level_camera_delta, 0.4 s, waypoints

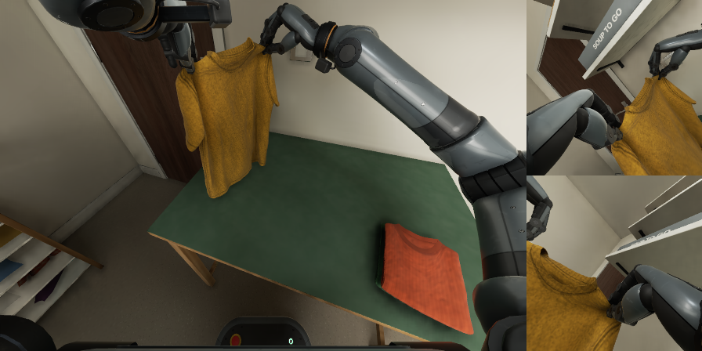R 3 87 547, -72 51 47, -43 -86 28, 0, tips 14 37 124, 23 47 124, 6 49 125, -13 47 121. L -138 86 379, -9 84 53, 13 54 -83, 0, tips 17 -39 124, 24 -52 125, 6 -50 126, -13 -47 121. Base. Head 0 46. Camera 524, 0 72 70, 100 0 0

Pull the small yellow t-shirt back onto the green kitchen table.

R464500523501489500500t506532485i499485493m500490494r500500500 L486500507498493500500t504470486i498518491m500511494r500500500 B500500500 E499500
